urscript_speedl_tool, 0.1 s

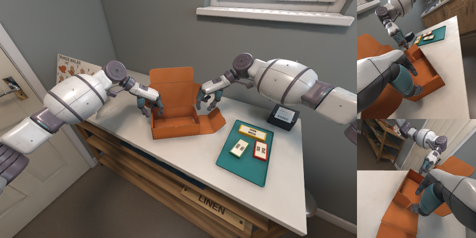R 132 451 596, -20 98 -1, -98 -20 -10, 18, tips 21 31 153, 23 86 155, 9 53 92. L -124 471 569, 10 99 2, -99 10 -10, 22, tips 22 -28 153, 22 -87 155, 8 -54 92. Base. Head -2 42. Camera 1465, 0 67 75, 100 0 0

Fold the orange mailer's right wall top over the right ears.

speedl(in_tool([-0.014, -0.190, -0.051, -0.16, -0.01, 0.01]), a=5) # right
rq_move(215) # right
set_thumb([0.000, 0.000, 0.000]) # right
set_index([0.000, 0.000, 0.000]) # right
set_middle([0.000, 0.000, 0.000]) # right
speedl(in_tool([0.017, -0.186, 0.016, -0.35, 0.03, 0.00]), a=5) # left
rq_move(209) # left
set_thumb([0.000, 0.000, 0.000]) # left
set_index([0.000, 0.000, 0.000]) # left
set_middle([0.000, 0.000, 0.000]) # left
set_base([0.000, 0.000, 0.00])
set_head([0.00, 0.00])
